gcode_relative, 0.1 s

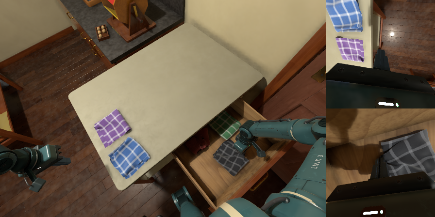R 139 -535 667, -31 1 -95, -4 100 2, 2. L 490 124 957, 0 -17 -99, 10 98 -17, 0. Base. Camera 209 -175 1505, 41 -17 -90, -56 -83 -9

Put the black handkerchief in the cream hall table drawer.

T1 G91 G1 X-0.5 Y0.3 Z2.5 A0.4 B0.4 C0.0 S3.5
